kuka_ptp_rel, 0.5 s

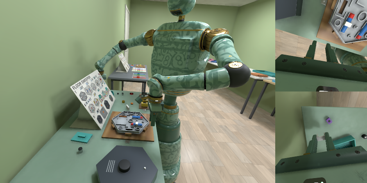R joints 49 74 -86 70 107 -59 -52, 347 -584 66, 1 -1 -100, -89 46 -1, 24. L joints 66 40 -93 102 91 -90 57, 403 178 122, 0 0 -100, -58 -82 0, 29. Torso joints 453. Base. Camera 827 537 512, -60 -70 -38, -77 63 6

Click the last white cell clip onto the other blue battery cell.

R: PTP_REL {A1 -1.98, A2 13.16, A3 0.23, A4 25.90, A5 -9.86, A6 1.24, A7 8.26}
R: GRIP(0.0)
L: PTP_REL {A1 0.00, A2 -0.07, A3 0.03, A4 -0.19, A5 0.07, A6 0.02, A7 -0.14}
